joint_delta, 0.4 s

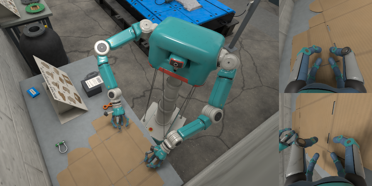R joints 70 47 -100 89 40 -13 -110, 552 -135 882, 48 53 -70, -70 -23 -67, 50, tips 0 -34 123, 34 0 123, 0 29 122, -34 0 123. L joints 39 16 -30 65 26 -42 125, 660 136 878, 71 -30 -64, -10 -94 33, 32, tips 0 23 123, 23 0 123, 0 -23 123, -20 0 123. Torso joints 528. Base. Camera 965 198 1953, -53 -28 -80, -52 85 5

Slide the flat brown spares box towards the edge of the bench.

R442511561564434433521532t500500499i500500500m500532501r499500500 L445530493589481473526501t500500499i500500500m500500500r475500503 T499 B500500500
